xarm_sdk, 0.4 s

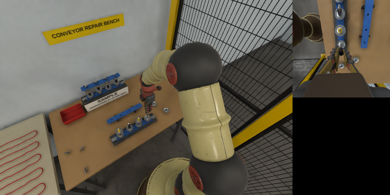R 524 9 176, -1 0 -100, 96 27 0, 15. Base. Camera 49 169 937, 59 -19 -79, -30 -95 0
arm.set_servo_cartesian([524.3, 9.0, 176.3, -179.8, -0.3, 105.5])
arm.set_gripper_position(97)
base.move(0.0, 0.0, 0.0)

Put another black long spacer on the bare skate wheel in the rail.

arm.set_servo_cartesian([524.5, 8.5, 168.1, -179.7, -0.3, 105.5])
arm.set_gripper_position(55)
base.move(0.2, 0.0, 0.0)
